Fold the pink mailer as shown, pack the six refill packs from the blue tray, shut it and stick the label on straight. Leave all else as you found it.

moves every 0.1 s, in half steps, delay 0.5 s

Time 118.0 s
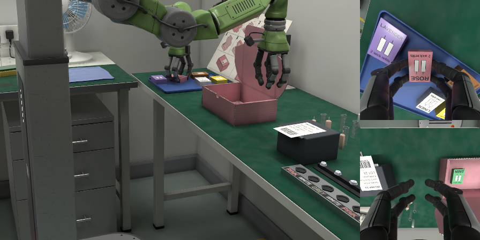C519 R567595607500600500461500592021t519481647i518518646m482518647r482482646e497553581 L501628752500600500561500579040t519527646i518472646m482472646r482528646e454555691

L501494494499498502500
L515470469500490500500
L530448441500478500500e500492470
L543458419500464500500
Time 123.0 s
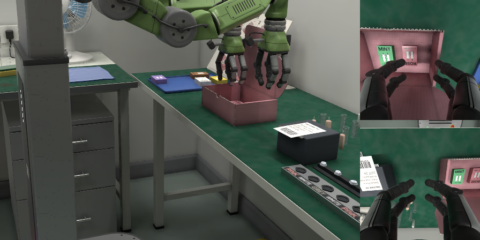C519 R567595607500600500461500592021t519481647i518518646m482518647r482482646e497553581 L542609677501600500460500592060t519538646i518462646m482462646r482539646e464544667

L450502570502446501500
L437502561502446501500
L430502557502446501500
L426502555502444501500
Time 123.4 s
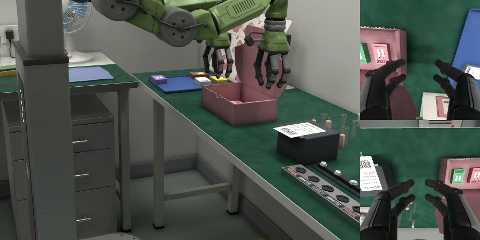C519 R567595607500600500461500592021t519481647i518518646m482518647r482482646e497552581 L533609699500600499451501587060t519538646i518462646m482462646r482539646e461546673

L427502553502444501500
L429504554500446500500
L428504556500446500500
L428502556502446501500
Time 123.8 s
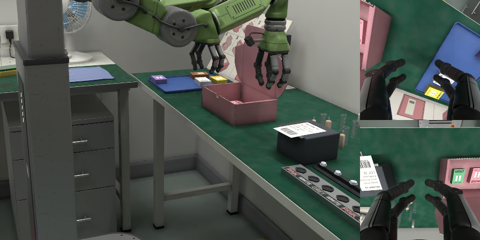C519 R567595607500600500461500592021t519481647i518518646m482518647r482482646e497552581 L523610714500600499421501561060t519538646i518462646m482462646r482539646e454545676

L426502555502446501500
L426502555502444501500
L426508555501446503500
L427526558501458503500
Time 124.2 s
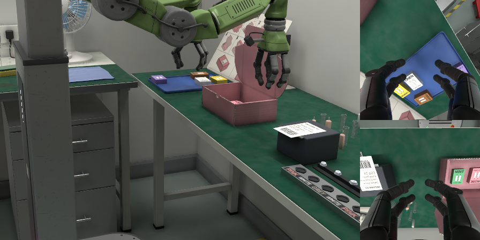C519 R567595607500600500461500592021t519481647i518518646m482518647r482482646e497552581 L507611727501600499403501524060t519538646i518462646m482462646r482539646e448545676

L433540554500474500500
L457530536502486501500
L484512512502496501500
L498500499
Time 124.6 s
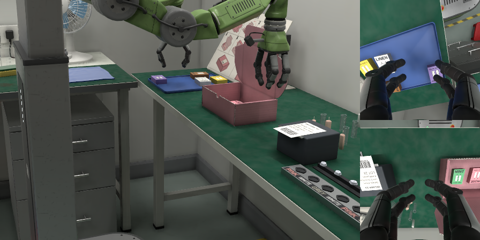C519 R567595607500600500461500592021t519481647i518518646m482518647r482482646e497552581 L492612739501600500401501484060t519538646i518462646m482462646r482539646e444545678

hold
hold
hold
L501498498
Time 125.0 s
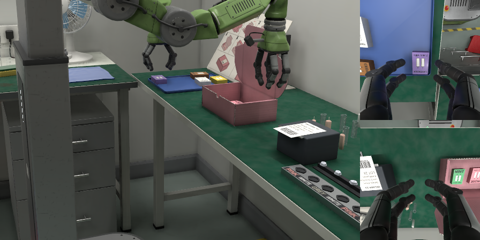C519 R567595607500600500461500592021t519481647i518518646m482518647r482482646e497552581 L481618749500600499406500466060t519538646i518462646m482462646r482539646e443547682

hold
L501498498
hold
hold
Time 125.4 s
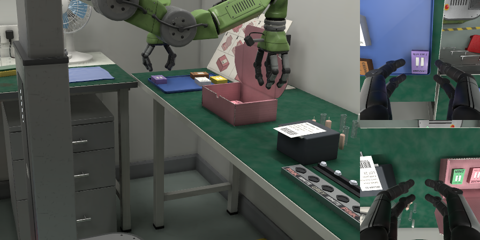C519 R567595607500600500461500592021t519481647i518518646m482518647r482482646e497552581 L481618748500600500406500467060t519538646i518462646m482462646r482539646e443547682

hold
L498520499
L498542499
L499550497
L501546498
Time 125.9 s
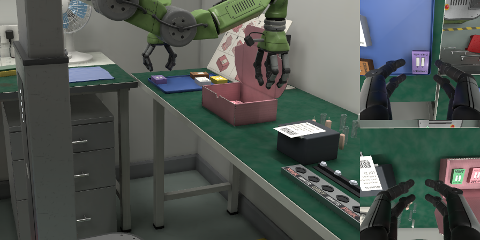C519 R567595607500600500461500592021t519481647i518518646m482518647r482482646e497552581 L481618748500600500406500467060t519538646i518462646m482462646r482539646e443547682

L500528500
hold
hold
Lt500497500i500503500m500503500r500497500
